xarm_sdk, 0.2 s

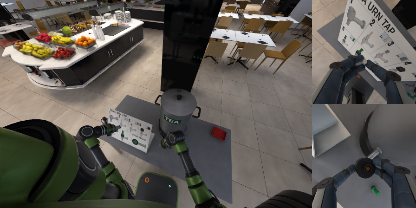R 411 4 168, 45 3 -89, 67 -67 32, 37, tips 0 -27 144, 12 28 146, -12 26 146. L 368 381 279, 43 8 -90, 49 -85 16, 0, tips 0 10 145, 12 -9 147, -12 -4 145. Base. Camera 106 18 991, 61 13 -78, 22 -98 0
right.set_servo_cartesian([411.1, 4.1, 167.9, 160.3, -19.0, 52.0])
right.set_gripper_position(247)
right.move_thumb(0.0, -26.8, 144.3)
right.move_index(11.5, 27.5, 146.2)
right.move_middle(-11.5, 26.3, 146.4)
left.set_servo_cartesian([368.1, 380.7, 278.7, 169.7, -23.7, 34.3])
left.set_gripper_position(0)
left.move_thumb(0.0, 10.2, 144.8)
left.move_index(11.5, -9.0, 146.7)
left.move_middle(-11.5, -3.5, 144.8)
base.move(0.0, 0.0, 0.0)

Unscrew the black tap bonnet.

right.set_servo_cartesian([410.2, 2.2, 168.3, 160.5, -18.9, 82.9])
right.set_gripper_position(147)
right.move_thumb(0.0, 2.8, 131.6)
right.move_index(11.5, 3.1, 137.9)
right.move_middle(-11.5, 1.8, 138.0)
left.set_servo_cartesian([368.2, 380.6, 278.7, 169.7, -23.8, 34.3])
left.move_thumb(0.0, 6.4, 143.4)
left.move_index(11.5, -1.2, 143.5)
left.move_middle(-11.5, -3.4, 144.8)
base.move(0.0, -0.1, 0.0)
